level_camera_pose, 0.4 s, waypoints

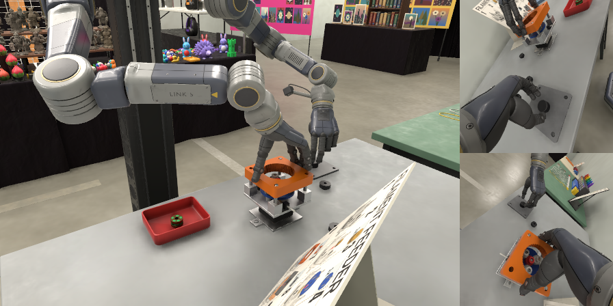R 108 354 640, -3 100 -2, 83 4 56, 96, tips 15 -16 121, 21 106 124, 4 104 126, -12 104 122, -27 98 106. L 251 430 873, 0 100 -1, 12 1 99, 36, tips 15 -21 124, 23 -73 125, 6 -73 125, -10 -40 66, -21 -39 60. Base. Camera 472, 0 44 90, 100 0 0
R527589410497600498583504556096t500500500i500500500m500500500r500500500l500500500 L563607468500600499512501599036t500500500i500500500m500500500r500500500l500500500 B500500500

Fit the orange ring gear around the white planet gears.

R527594410497600498583504556092t497520503i500480504m501485501r501490502l500502500
